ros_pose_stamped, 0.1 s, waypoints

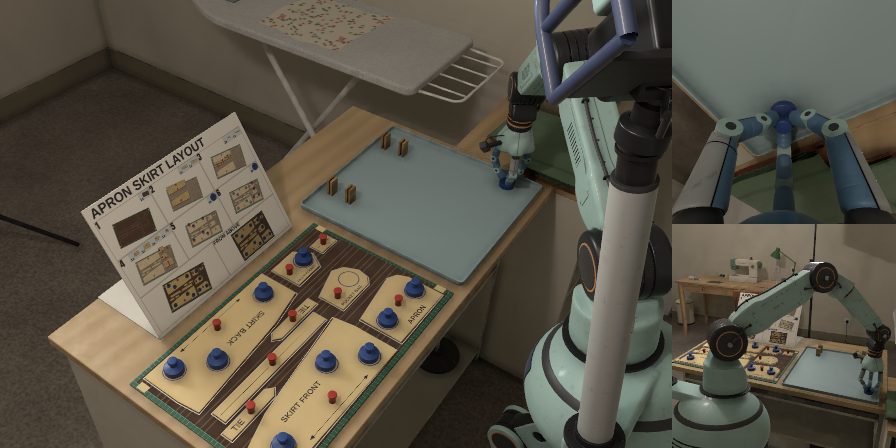R 349 -458 35, 0 0 -100, 51 -86 0, 14, tips 0 -15 147, 13 8 147, -13 7 148. Base. Camera -141 919 1126, 45 -60 -67, -80 -60 0
pose: {position: {x: 0.3492, y: -0.4575, z: 0.0348}, orientation: {x: -0.965, y: -0.263, z: 0.002, w: 0.002}}
gripper: {position: 0.0142}
thumb: {thumb_x: 0.0000, thumb_y: -0.0154, thumb_z: 0.1469}
index: {index_x: 0.0133, index_y: 0.0075, index_z: 0.1475}
middle: {middle_x: -0.0126, middle_y: 0.0075, middle_z: 0.1475}
base: {forward: 0.0000, left: 0.0000, turn_left: 0.000}

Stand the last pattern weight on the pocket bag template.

pose: {position: {x: 0.3492, y: -0.4575, z: 0.0412}, orientation: {x: -0.965, y: -0.263, z: 0.002, w: 0.003}}
gripper: {position: 0.0000}
thumb: {thumb_x: 0.0000, thumb_y: -0.0026, thumb_z: 0.1400}
index: {index_x: -0.0040, index_y: -0.0027, index_z: 0.1368}
middle: {middle_x: 0.0046, middle_y: -0.0028, middle_z: 0.1368}
base: {forward: -0.0002, left: 0.0003, turn_left: 0.000}
